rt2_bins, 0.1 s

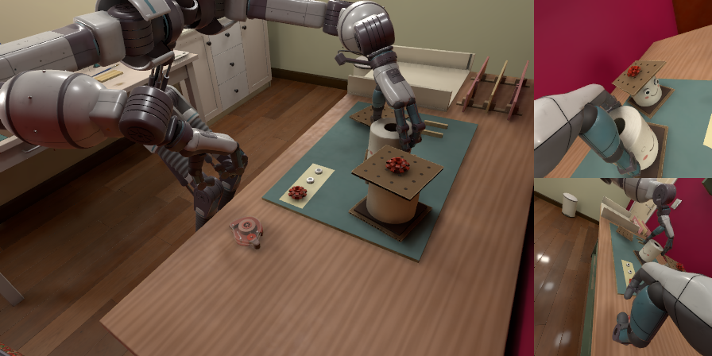R 521 -454 902, 0 0 -100, 57 82 0, 18, tips 24 31 133, 25 85 135, 9 54 93. L 838 -135 917, 7 -5 -100, -77 64 -8, 106, tips 21 6 154, 30 -125 155, 6 -117 155. Base. Camera 951 -938 1396, -42 67 -61, 88 47 -9

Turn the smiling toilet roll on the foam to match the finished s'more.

0 128 128 128 128 128 128 217 128 128 128 128 128 128 128 128 128 128 128 125 128 128 125 59 128 128 128 128 128 128 128 128 128 128 128 128
